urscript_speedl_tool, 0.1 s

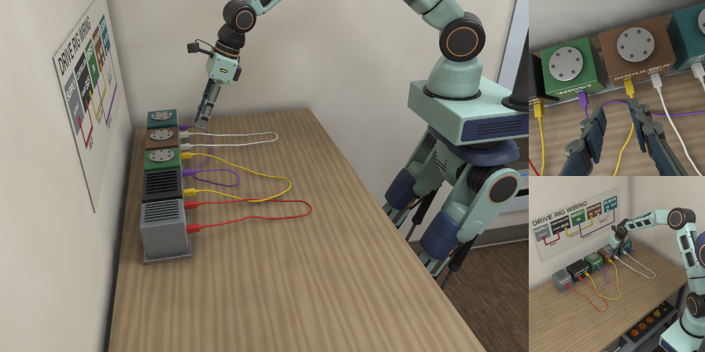R -184 491 1144, -41 91 -9, -20 1 98, 33. Base. Camera 649, -2 51 86, 100 3 0

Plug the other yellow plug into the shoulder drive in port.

speedl(in_tool([-0.024, -0.120, -0.189, 0.02, 0.03, -0.07]), a=5)
rq_move(145)
set_base([0.000, 0.000, 0.00])
